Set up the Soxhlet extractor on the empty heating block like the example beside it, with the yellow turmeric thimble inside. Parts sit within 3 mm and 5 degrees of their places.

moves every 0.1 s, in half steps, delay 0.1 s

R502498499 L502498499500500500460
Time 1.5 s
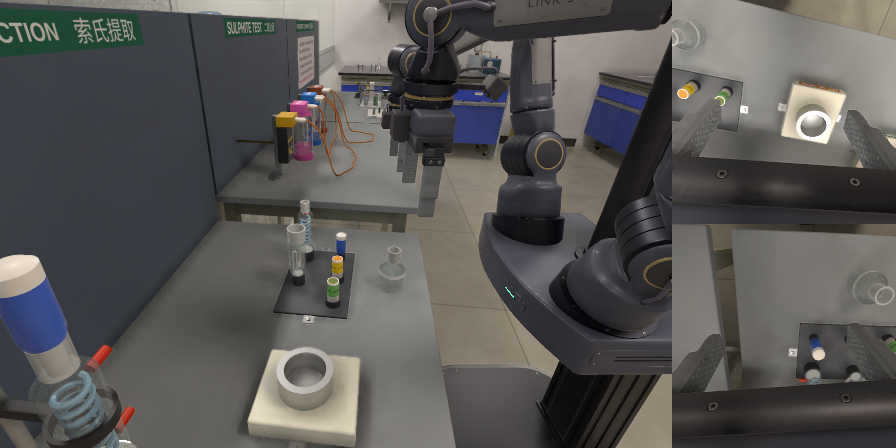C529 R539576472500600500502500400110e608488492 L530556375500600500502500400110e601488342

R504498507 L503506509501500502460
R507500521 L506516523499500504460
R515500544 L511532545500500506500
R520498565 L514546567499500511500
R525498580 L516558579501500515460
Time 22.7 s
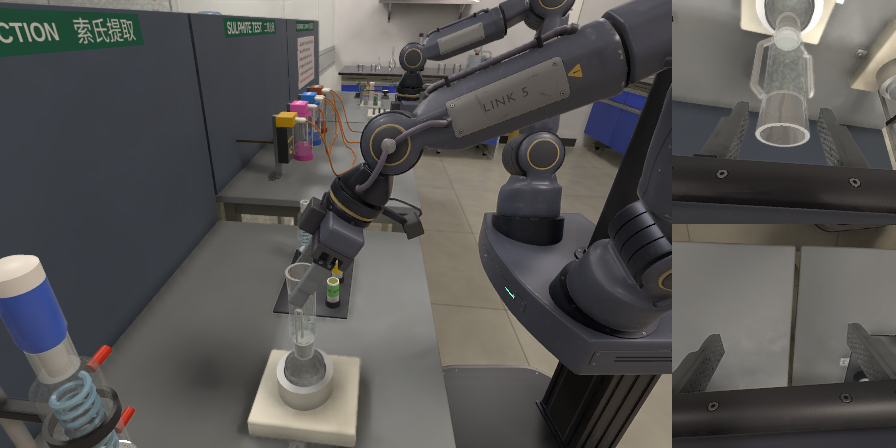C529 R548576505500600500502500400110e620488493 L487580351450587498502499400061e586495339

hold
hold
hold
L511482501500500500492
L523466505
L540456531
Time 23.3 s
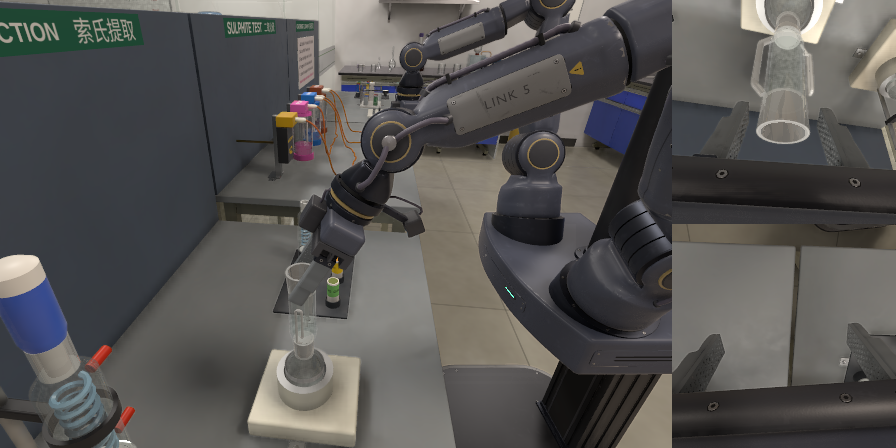C529 R548576505500600500502500400110e620488493 L488579351450587498502499400061e587494339

L550462559
L548484585
L542510598
L533528605
L529536604502500499500
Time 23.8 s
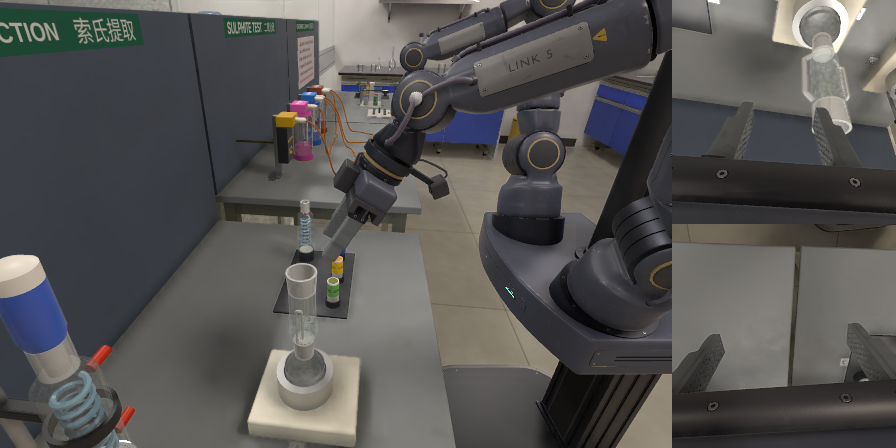C529 R548576505500600500502500400110e620488493 L499573368450587498502499400053e595490342

L527542605
L524546602
L519550599
L517552600e455514566
L516554598
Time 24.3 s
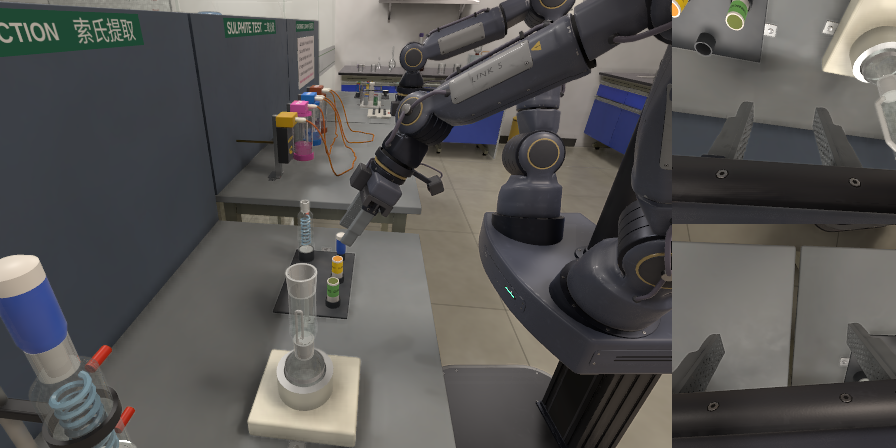C529 R548576505500600500502500400110e620488493 L505584395450587499502500400053e587490356

L514556597
L511560595
L508562592
L504566585
L500566576
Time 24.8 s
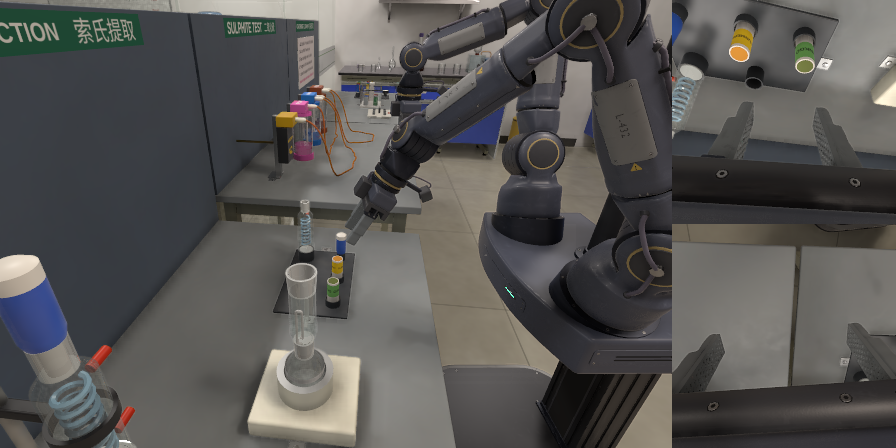C529 R548576505500600500502500400110e620488493 L508600421450587499502500400053e576497378

L495556553
L491542530
L495520510
L501506502
hold
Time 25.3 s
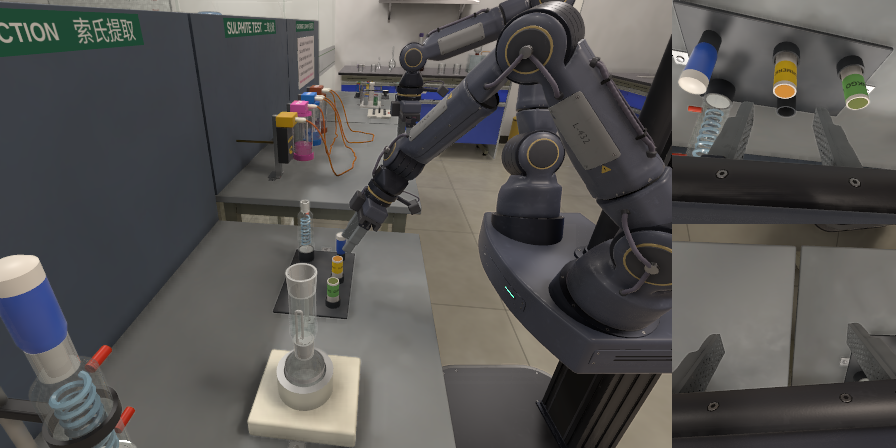C529 R548576505500600500502500400110e620488493 L506613433450587499502500400053e571505393

L501498497
L499500496
L492512496
L486526496
L480538496
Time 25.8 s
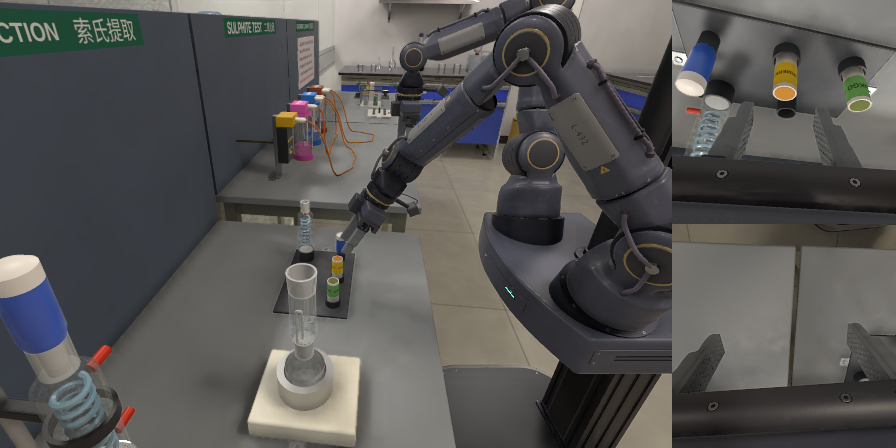C529 R548576505500600500502500400110e620488493 L505615433450587499502500400053e570506393

L476540498
L480536496
L486524496
L493512498
hold
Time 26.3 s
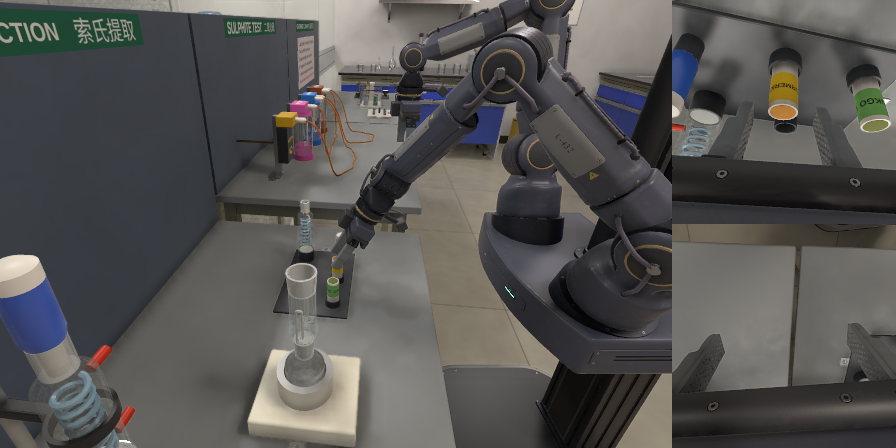C529 R548576505500600500502500400110e620488493 L500624432450587499502500400053e565513397

L502500499
hold
L504498499501500502471
L502498499
hold
hold
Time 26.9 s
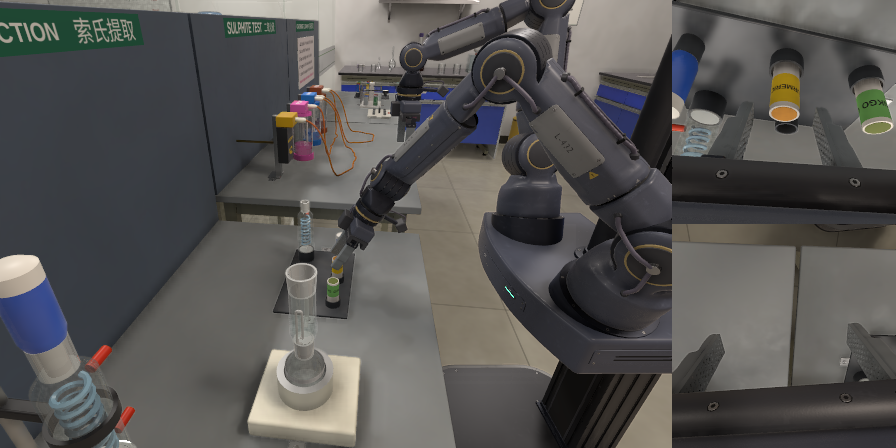C529 R548576505500600500502500400110e620488493 L500624433450586499502500400053e565513398

hold
hold
hold
hold
hold
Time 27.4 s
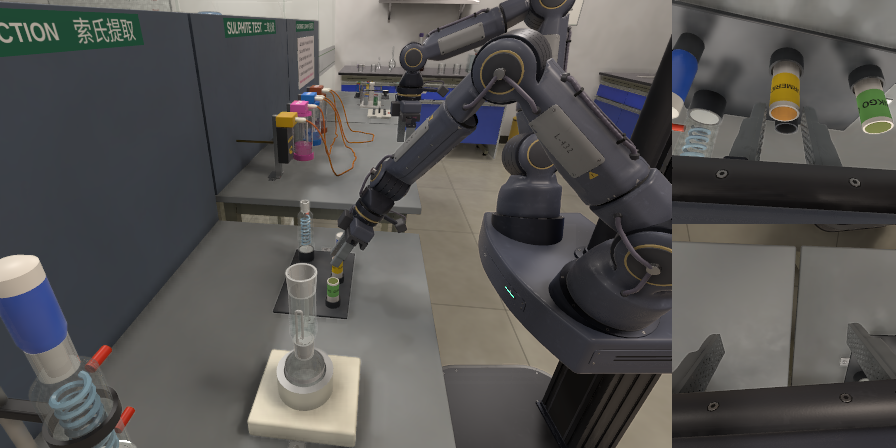C529 R548576505500600500502500400110e620488493 L500624433450586499502500400025e565513398

L501498497500500500497
hold
hold
L502498499500500500496
L502498499500500500509
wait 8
L501498497
hold
hold
L503482497
L503462495e502482470
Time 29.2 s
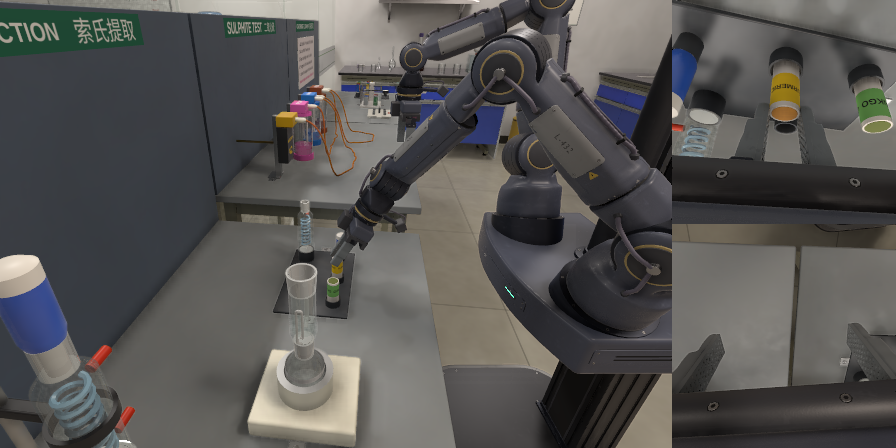C529 R548576505500600500502500400110e620488493 L500624433450587499502500400025e565513398

L499436485
L495420468
L495412449
L494410432
L491416423
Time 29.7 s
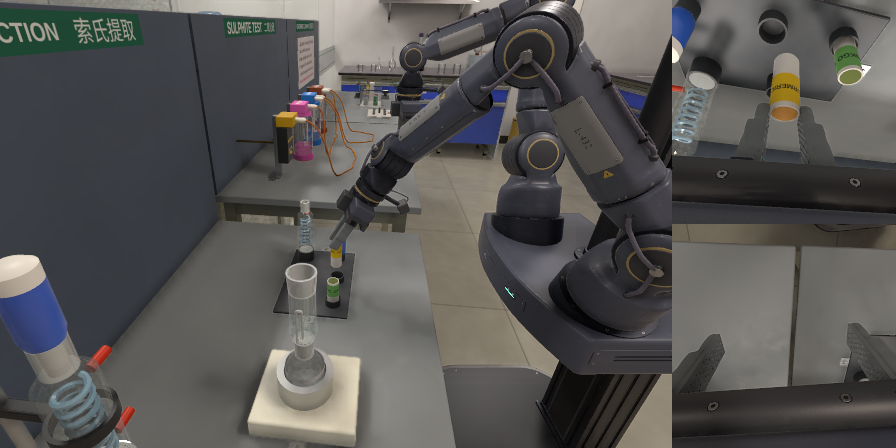C529 R548576505500600500502500400110e620488493 L499607427450586499502500400025e568504385

L489418417
L489424417
L488424415
L488428413
L486428410
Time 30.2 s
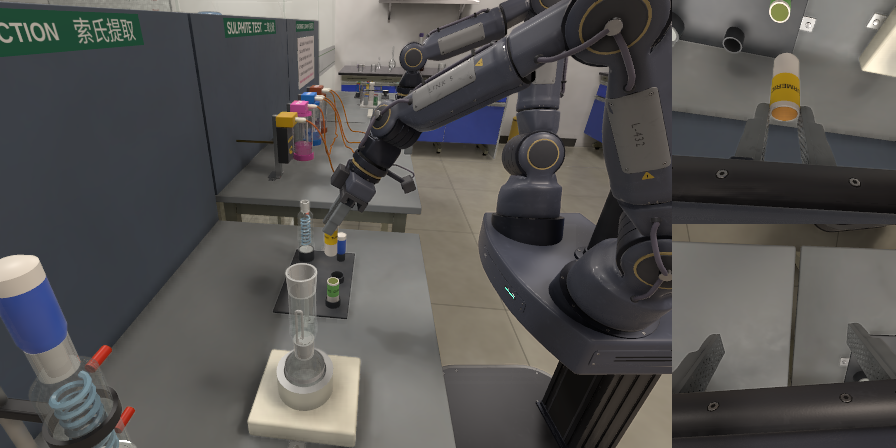C529 R548576505500600500502500400110e620488493 L496587406450587499502500400025e577495363

L488432409
L488432409
L488434409
L488434407
L487438405
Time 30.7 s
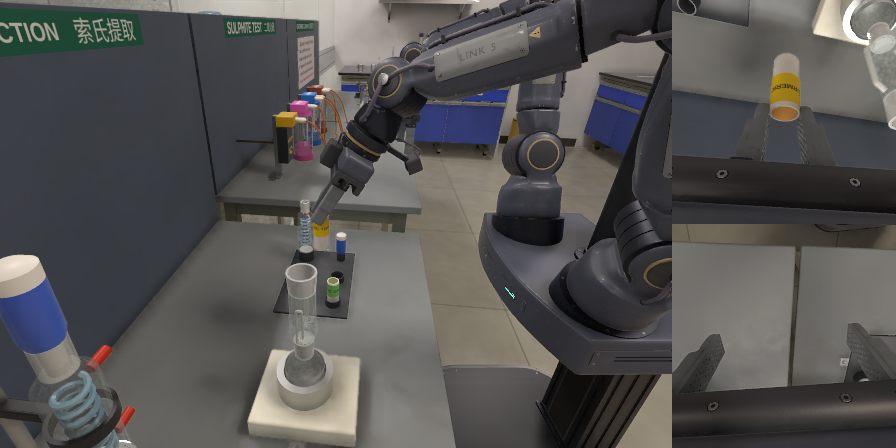C529 R548576505500600500502500400110e620488493 L492569382450587499502500400025e587492347

L488440401
L488448403
L488458407
L491480429
L495500453
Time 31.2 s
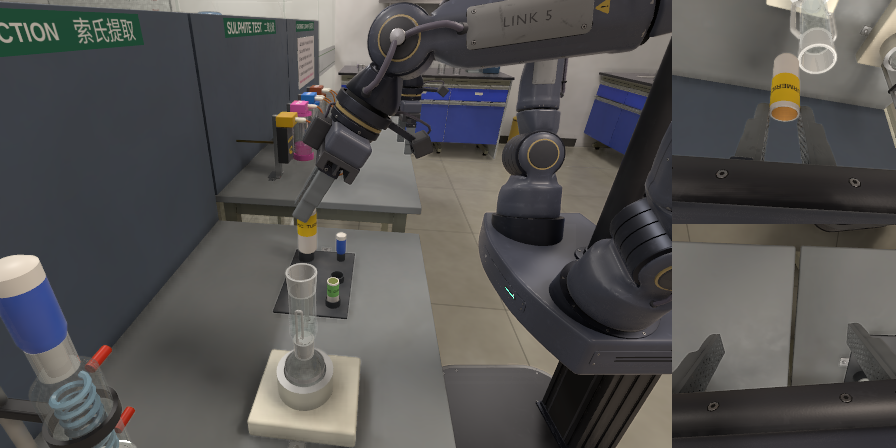C529 R548576505500600500502500400110e620488493 L488555357450587499502500400025e593492339

L499506477
hold
hold
hold
hold
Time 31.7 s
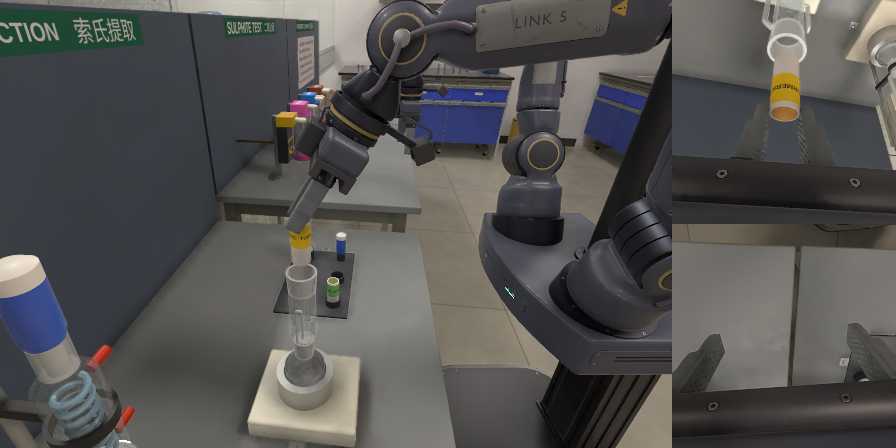C529 R548576505500600500502500400110e620488493 L487555351450587499502500400025e593492338

hold
L503500501
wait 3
L500510500
L501520502
L501524502498500501500
L502522499
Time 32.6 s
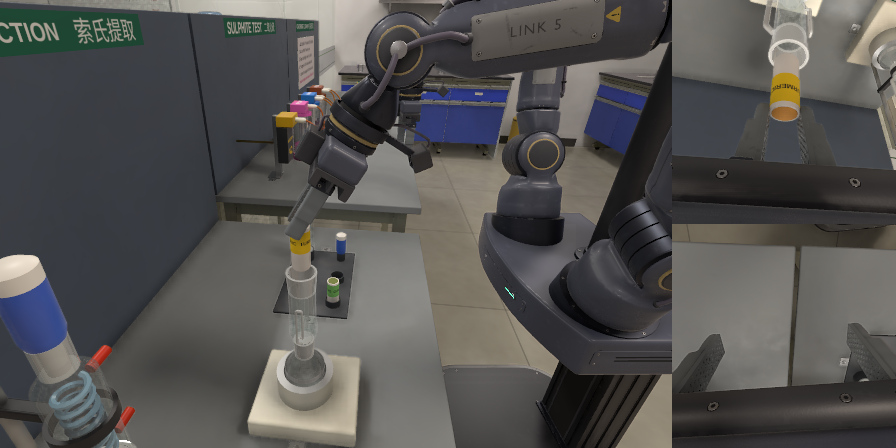C529 R548576505500600500502500400110e620488493 L487558352450587499502500400025e592492338

L502530499
L502540499
L502544499
L502544499
L502534499
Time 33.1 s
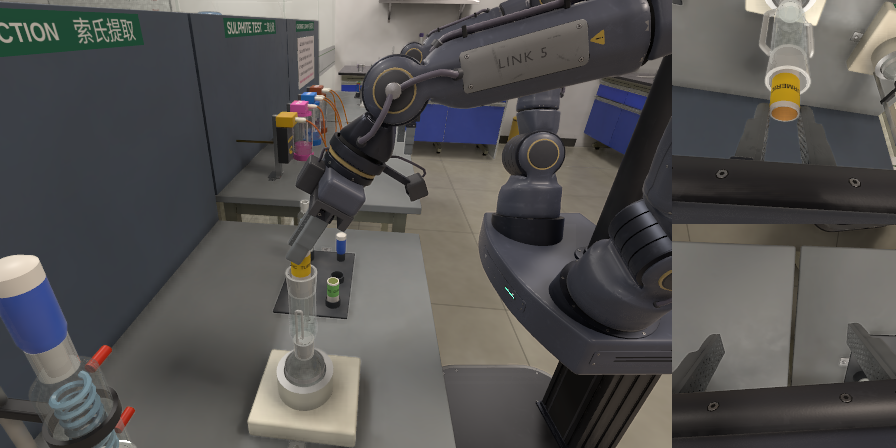C529 R548576505500600500502500400110e620488493 L487568351450586498502499400025e590493338

L502524499
L504512499
hold
hold
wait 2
L502498499500500500528
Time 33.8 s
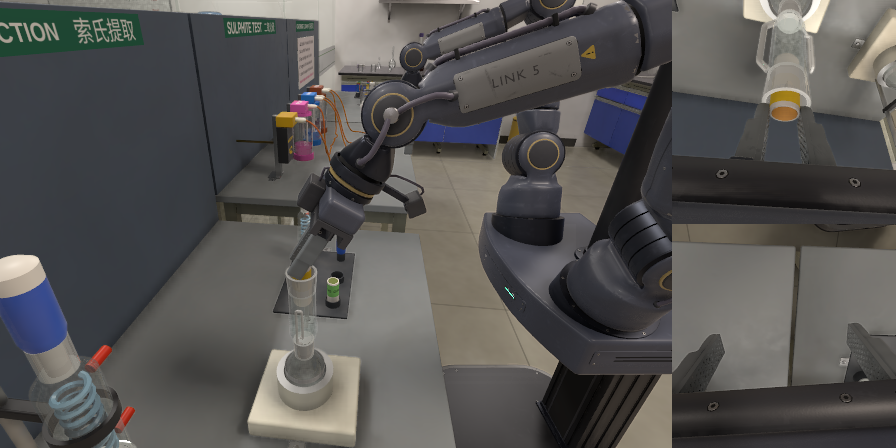C529 R548576505500600500502500400110e620488493 L487572351450586498502499400025e588494338

hold
hold
hold
hold
hold
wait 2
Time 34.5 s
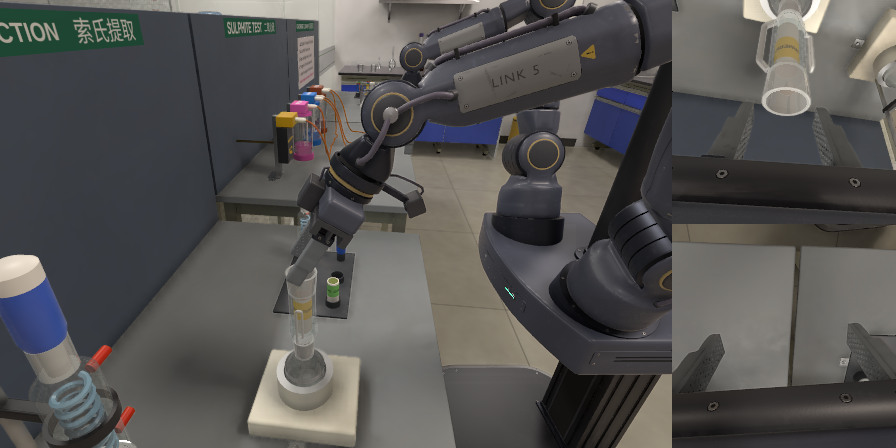C529 R548576505500600500502500400110e620488493 L487572351450587498502499400053e588494338

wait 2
L511484501500500500497
L520468510
L526464544
L521476581
L514490603
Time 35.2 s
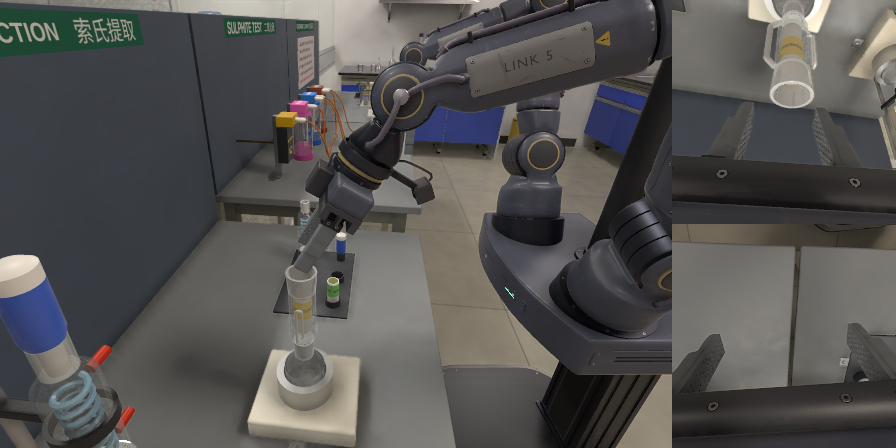C529 R548576505500600500502500400110e620488493 L490568355450586498502499400051e592492339

L509502609
L507510614e468502536
L505512614
L501514614
L500516612
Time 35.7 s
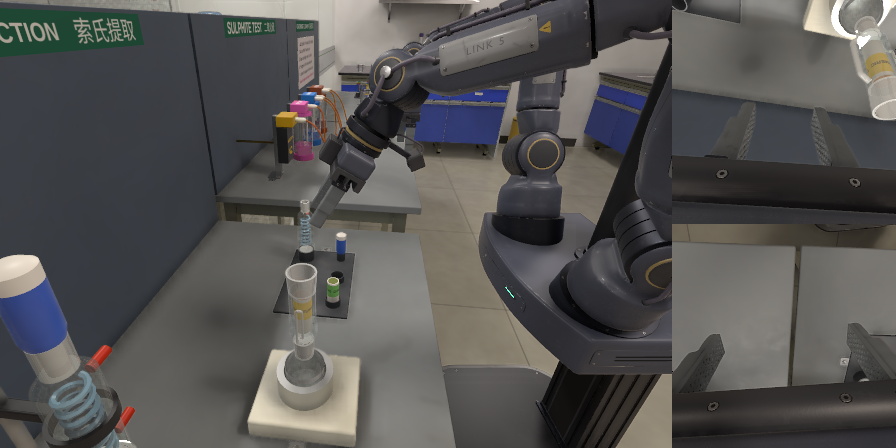C529 R548576505500600500502500400110e620488493 L492568384450587498502499400050e586492348

L500520612
L499520608
L497522609
L497524609
L495526611
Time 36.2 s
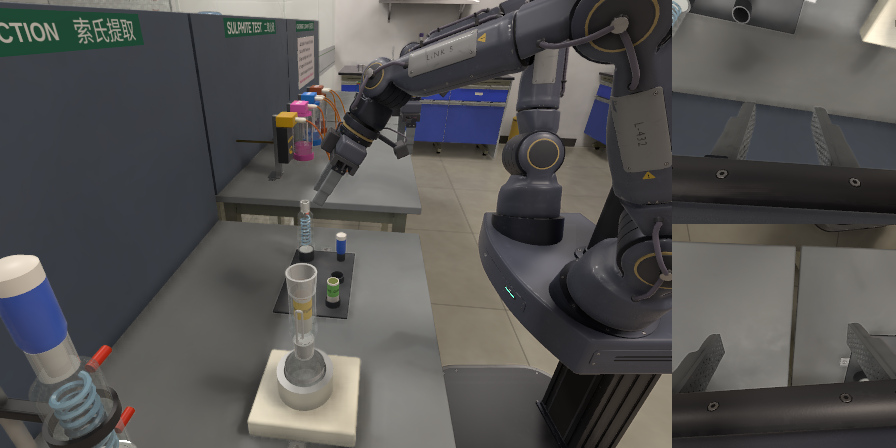C529 R548576505500600500502500400110e620488493 L492573413450587498502499400050e576495365

L495528609503502501500
L494530606
L492534606
L488538601
L484540590
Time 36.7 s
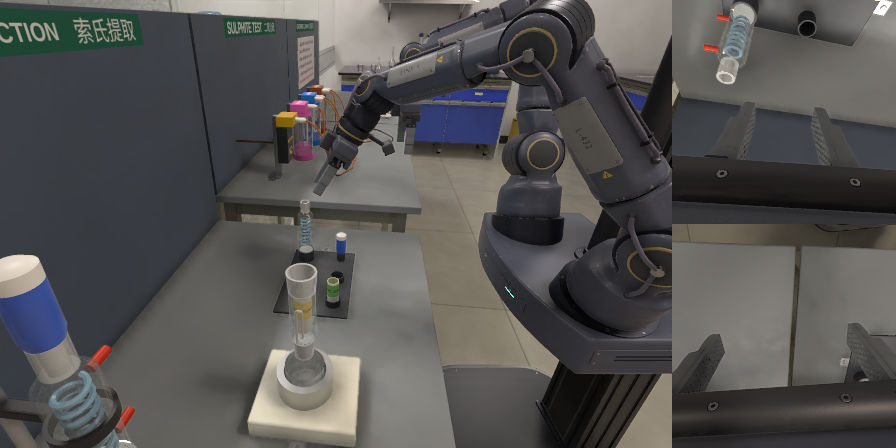C529 R548576505500600500502500400110e620488493 L490582442450587499502499400050e568505387

L484538565
L487530536
L492516515
hold
hold
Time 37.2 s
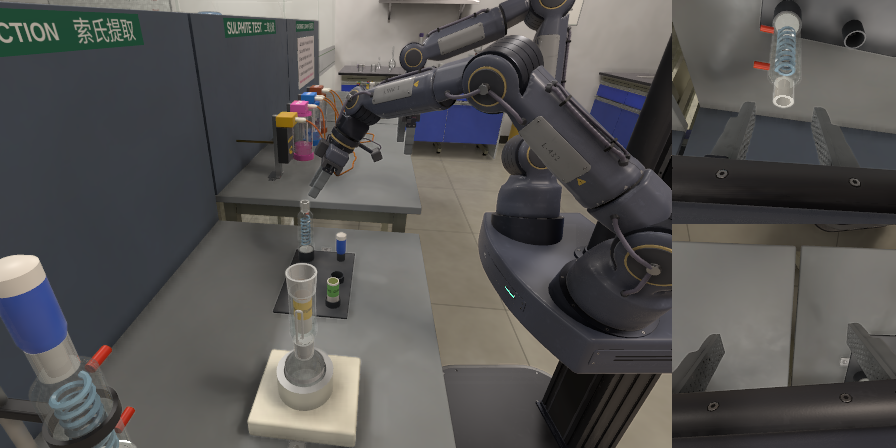C529 R548576505500600500502500400110e620488493 L486591457450587499502499400050e563516400

L501498497
L499500498
L495512497
L486526496
L479538494
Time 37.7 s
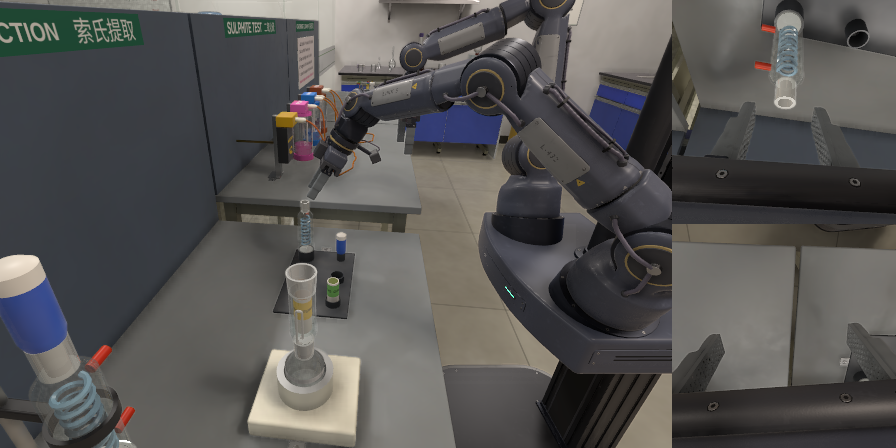C529 R548576505500600500502500400110e620488493 L485592457450586499501500400050e563517400

L475540496e474534505
L480536496
L487526498
L493512498
hold
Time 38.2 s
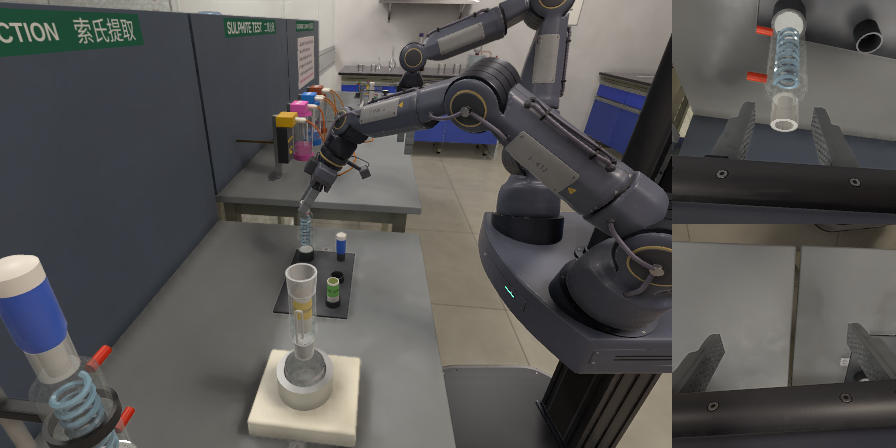C529 R548576505500600500502500400110e620488493 L479601457450586499502500400050e558524402

hold
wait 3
L503498497
L503496495
hold
L501498497
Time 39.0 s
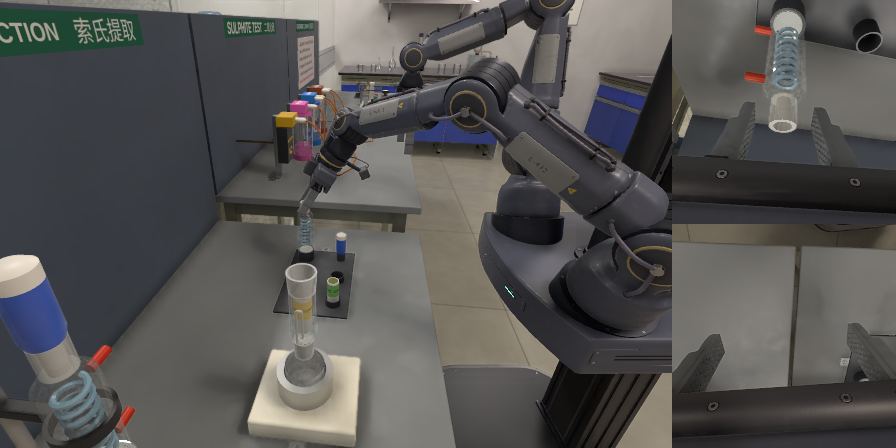C529 R548576505500600500502500400110e620488493 L479601457450586499502500400050e558524402

hold
L502498499500500500468
hold
hold
hold
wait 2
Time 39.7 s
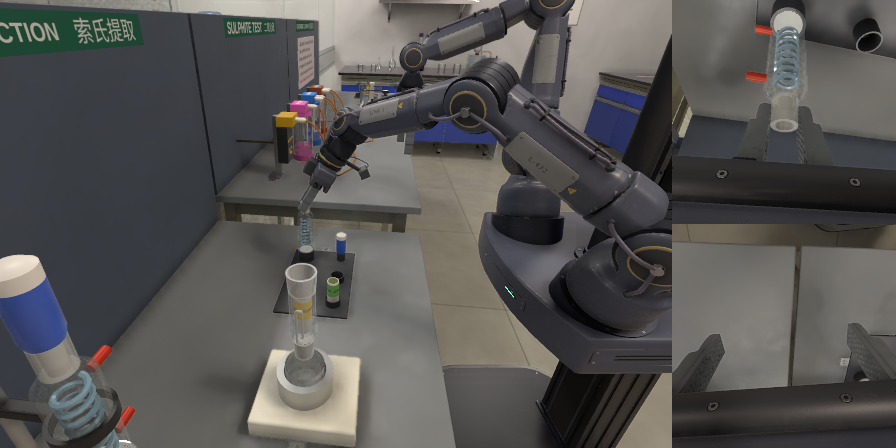C529 R548576505500600500502500400110e620488493 L479601457450586499501500400022e558524402

hold
L501498497502500499494
hold
hold
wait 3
L502482499
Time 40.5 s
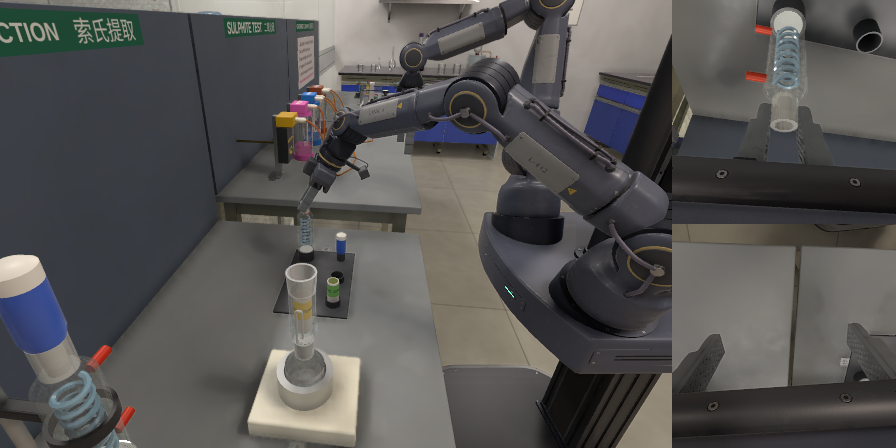C529 R548576505500600500502500400110e620488493 L479601457450587499501500400021e558524401

L503464497
L503444490
L504430480
L505424454
L508422430
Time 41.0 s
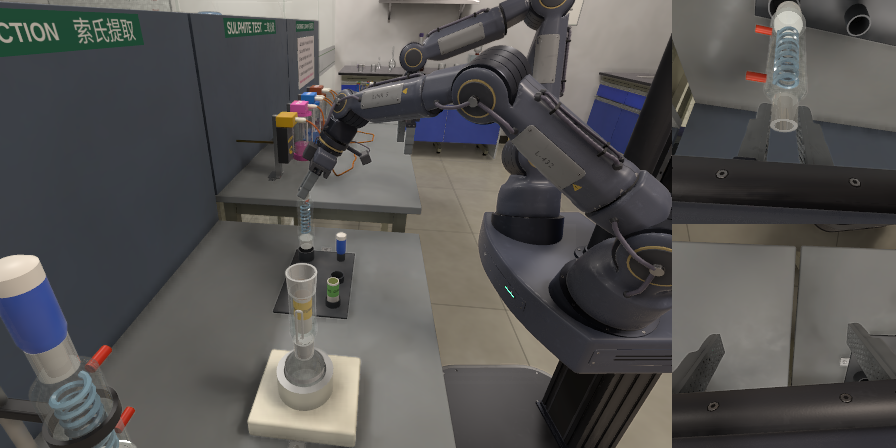C529 R548576505500600500502500400110e620488493 L480589454450587500501500400021e559520399

L508424413
L510428410
L508432406
L510436406
L510436404
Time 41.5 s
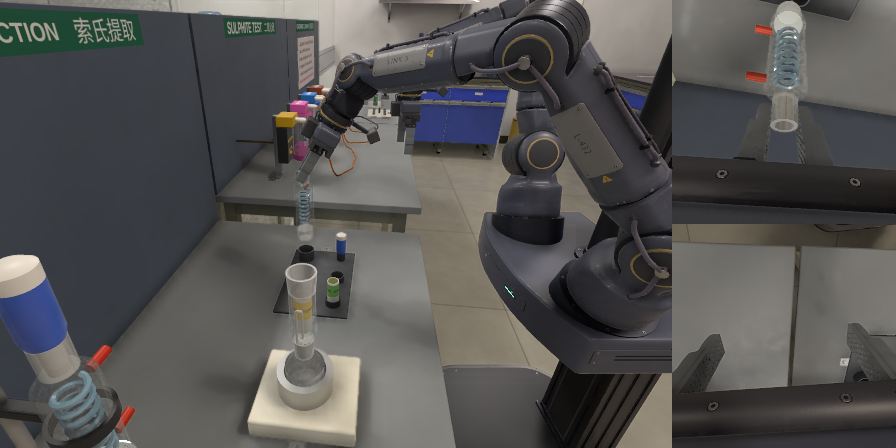C529 R548576505500600500502500400110e620488493 L481571432450587500501501400021e566505381

L510436404
L510438404
L510440404
L510444404e532484439
L510444404e533486440
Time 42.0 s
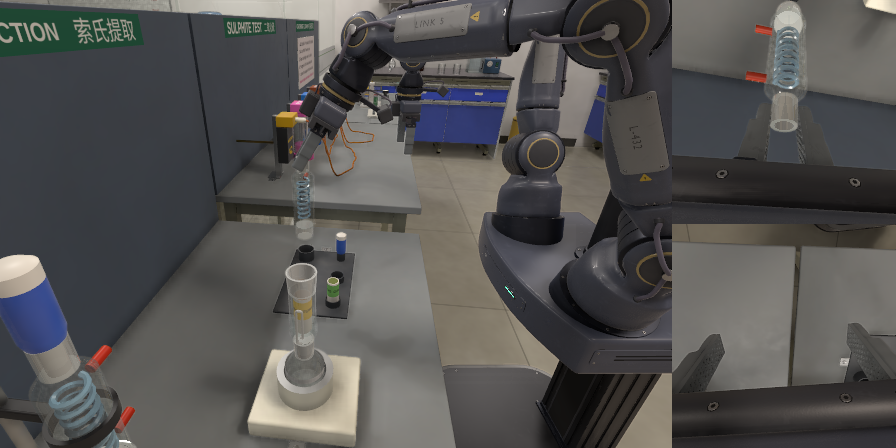C529 R548576505500600500502500400110e620488493 L483555406450587500501501400021e575496363

L510444404e535488446
L511444401
L510448399
L510448397
L508450400
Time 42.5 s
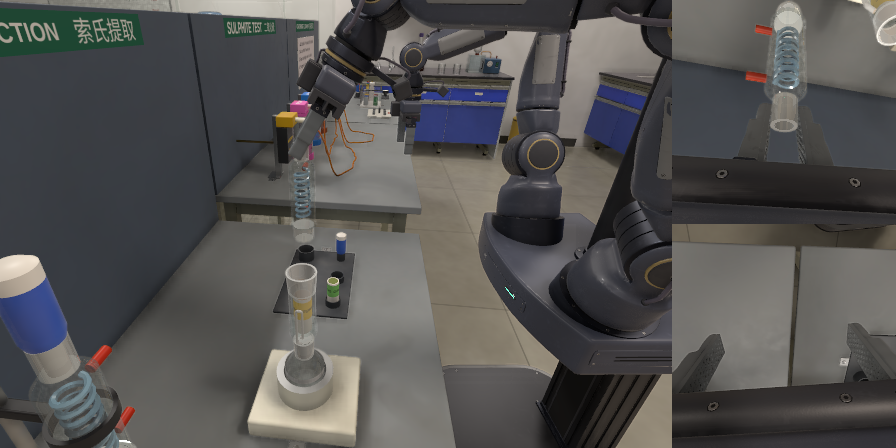C529 R548576505500600500502500400110e620488493 L485542381450587500501501400021e584493348

L510452397498498501500
L510460397
L509468402
L509486425
L505502454
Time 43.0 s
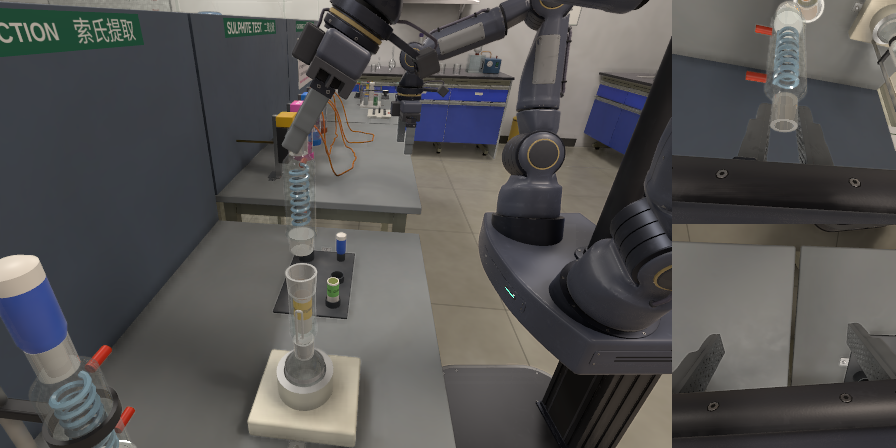C529 R548576505500600500502500400110e620488493 L487532355450587499502500400021e592492340

L504508480
hold
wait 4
L503498501
hold
hold
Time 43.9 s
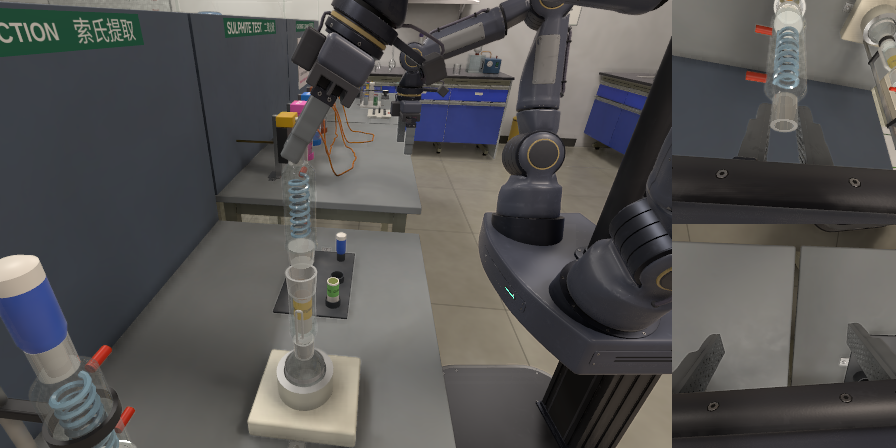C529 R548576505500600500502500400110e620488493 L487533351450587499502500400021e593492338

hold
L502508499
L502518499501500502500
L502522499
L502520499
L502524499
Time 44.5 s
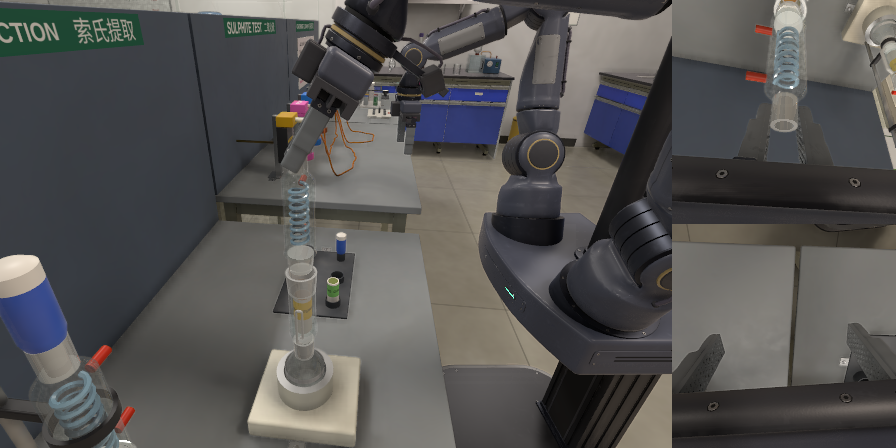C529 R548576505500600500502500400110e620488493 L487536351449586499502500400021e594492338

L502528499
L504534499
L502532499
L502528499
L502524499
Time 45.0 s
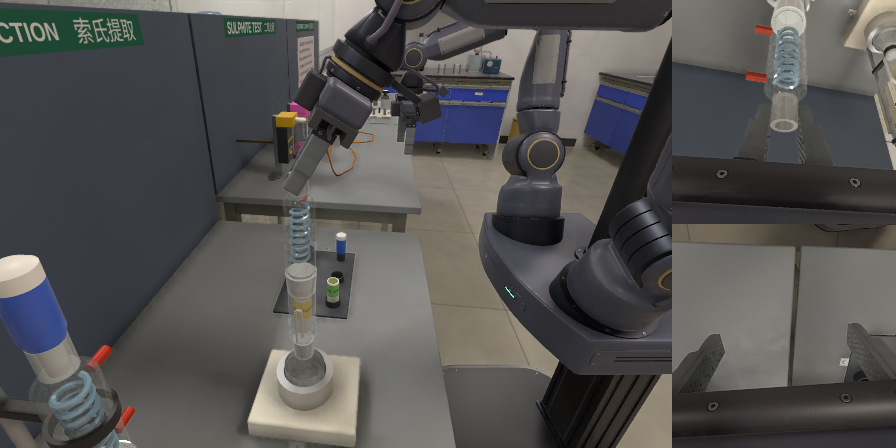C529 R548576505500600500502500400110e620488493 L487543351449586499502500400021e594492338

L501524497
hold
hold
L499512498499500498531
L499502498
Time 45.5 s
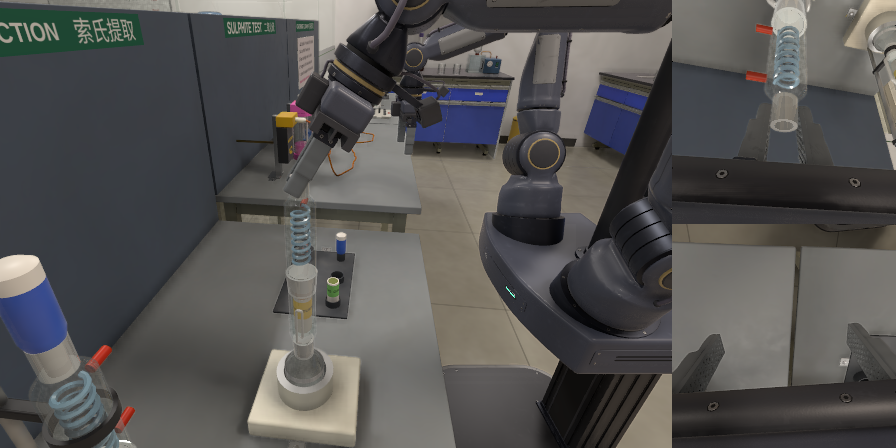C529 R549576505500600500502500400110e620488493 L487544351449586499502500400021e594492338

L501500497
hold
hold
hold
hold
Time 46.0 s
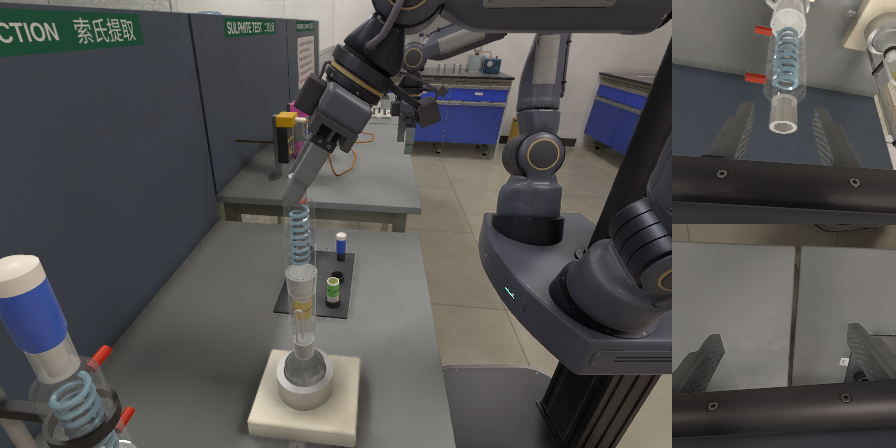C529 R548576505500600500502500400110e620488493 L487544351449586499502499400052e594492338

hold
L511484501
L523468505
L540456524
L550464548
L550488572
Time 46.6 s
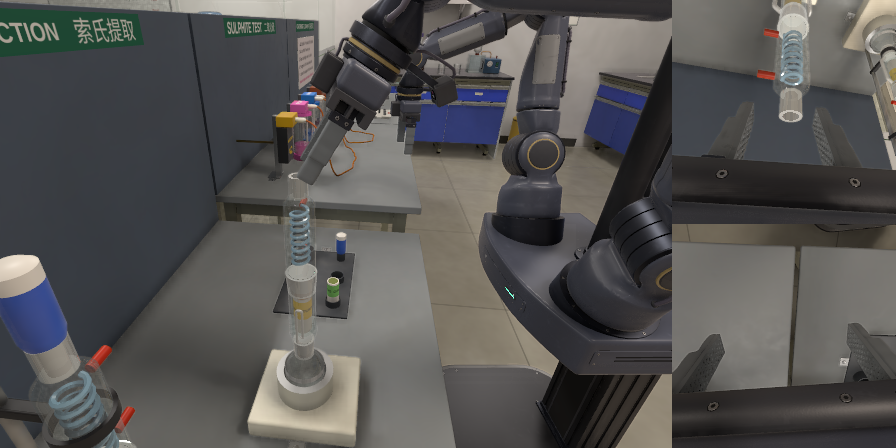C529 R548576505500600500502500400110e620488493 L493537355449586499502500400052e598490338

L545516588
L535538596
L530548593
L524552589
L523556592
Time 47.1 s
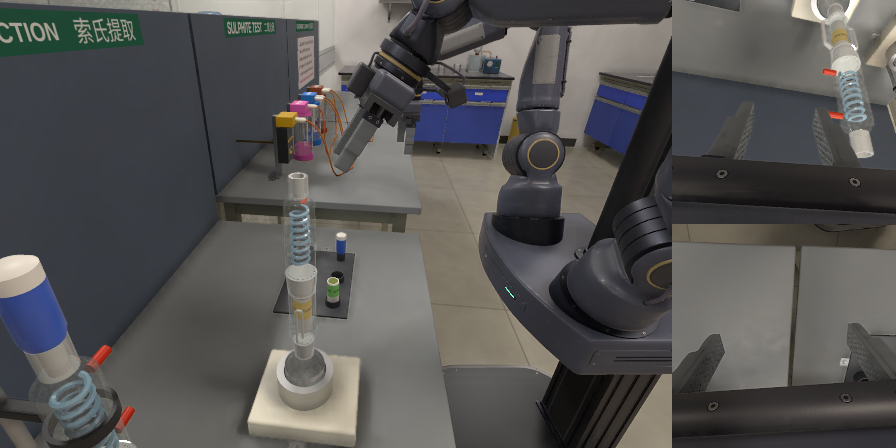C529 R548576505500600500502500400110e620488493 L502545377449586498502499400052e601489341

L519558588502500499500
L519560587
L517562587
L516564585
L515566582
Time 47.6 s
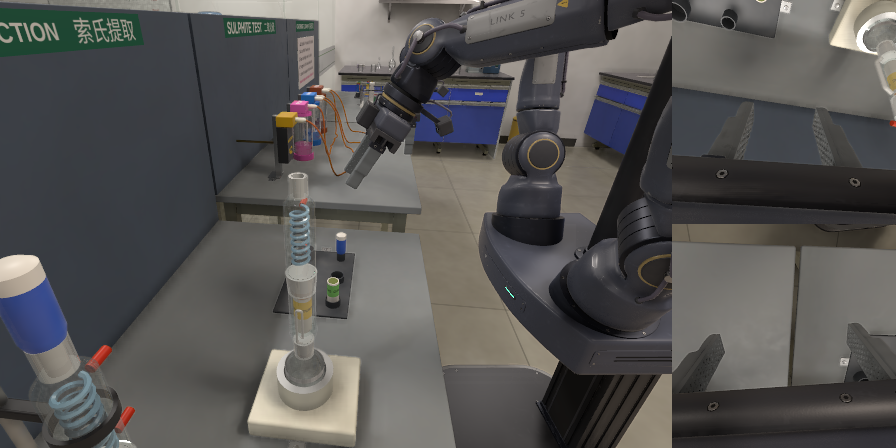C529 R548576505500600500502500400110e620488493 L507561401450586499502500400052e593489349

L514568584
L511568583e450518559
L510568581
L510570581
L509568582
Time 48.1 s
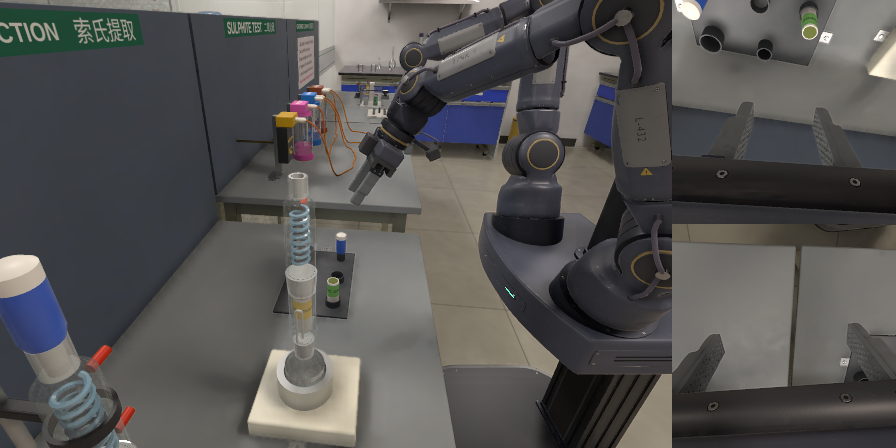C529 R548576505500600500502500400110e620488493 L509579423450586499502500400052e581493365

L508570580
L505572578
L505574577
L502576573
L500574568
